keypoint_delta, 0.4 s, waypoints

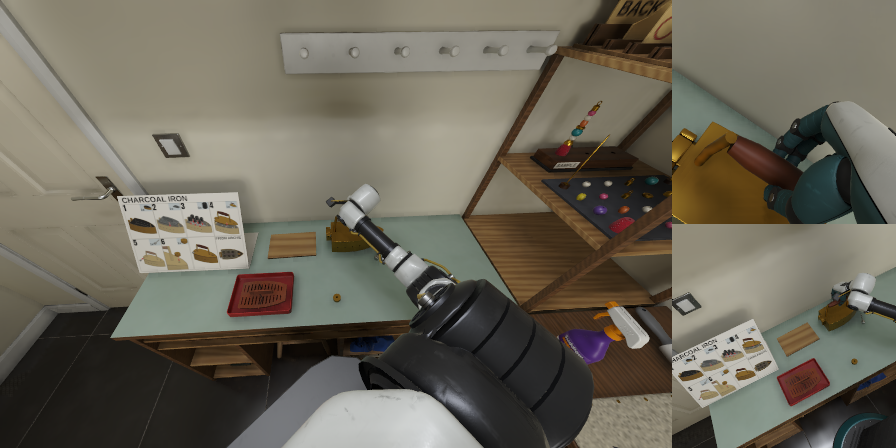R 60 616 628, -3 100 5, -6 -5 100, 18, tips 15 30 124, 23 63 125, 6 63 125, -10 43 56, -22 42 51. Base. Camera 761, 0 72 70, 100 0 0

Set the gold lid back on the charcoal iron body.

R500500506499500507500502477t503527488i498486495m499486494r500500500l501499501 B500500500
